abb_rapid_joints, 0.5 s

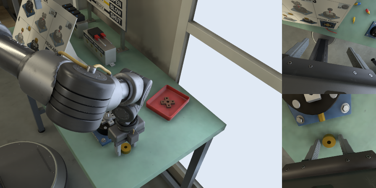R joints 90 76 -124 105 -57 -8 -152, 360 -535 14, 0 0 -100, 100 -3 0, 52. L joints 134 -3 -94 119 -60 34 -140, 315 -33 351, 0 0 -100, 0 -100 0, 110. Torso joints 810. Camera 53 -922 749, 49 53 -70, 78 -62 7
T_ROB_R: MoveAbsJ [90.4,76.1,-124.0,105.3,-57.5,-8.1,-151.5], vmax, fine, tool0;
T_ROB_R: g_MoveTo 52.2;
T_ROB_L: MoveAbsJ [133.6,-3.4,-93.9,119.2,-60.0,33.9,-139.5], vmax, fine, tool0;
T_ROB_L: g_MoveTo 110.0;
Set_torso [809.6];

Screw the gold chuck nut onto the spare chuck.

T_ROB_R: MoveAbsJ [90.3,76.2,-124.0,105.4,-57.2,-8.5,-151.6], vmax, fine, tool0;
T_ROB_R: g_MoveTo 25.2;
